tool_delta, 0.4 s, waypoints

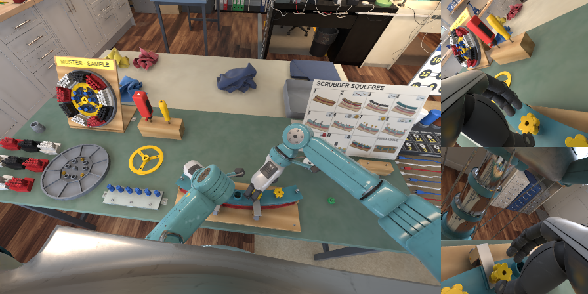R 124 566 221, -3 100 -2, -81 -3 -59, 38, tips 15 20 124, 24 73 125, 7 74 125. L -75 566 257, -2 100 3, 66 4 -75, 39, tips 15 -20 125, 24 -74 125, 6 -73 125. Base. Camera 682, 0 82 58, 100 0 0

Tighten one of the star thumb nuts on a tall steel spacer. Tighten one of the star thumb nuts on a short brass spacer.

R500499521500500498501t500501500i500501500 L500501522500500501499t500500500i500499501m500500500 B500500500
